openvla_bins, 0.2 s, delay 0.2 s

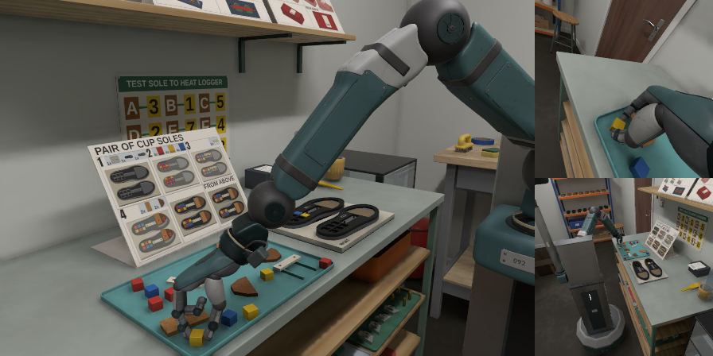R -112 246 635, -2 100 6, -99 -2 11, 7, tips 15 31 124, 16 62 125, 6 44 72. Base. Camera 422, 0 -97 -25

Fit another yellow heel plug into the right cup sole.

128 129 127 148 100 121 0 128 128 128 128 128 128 128 128 127 128 128 128
